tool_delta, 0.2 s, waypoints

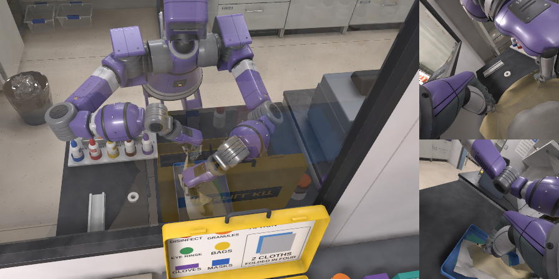R -19 996 784, 0 100 0, 99 0 16, 0, tips 14 38 125, 17 50 125, 3 47 125, -13 47 121. L -2 998 635, 0 100 0, 99 0 16, 0, tips 16 -40 125, 22 -52 126, 3 -45 124, -12 -47 122. Base. Camera 1169, 4 76 64, 100 -5 0

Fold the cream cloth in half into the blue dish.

R499500499500500500501t504524490i503485493m501494497r500500500 L500499499500500500500t503469485i497520491m502506496r500499499 B500500500
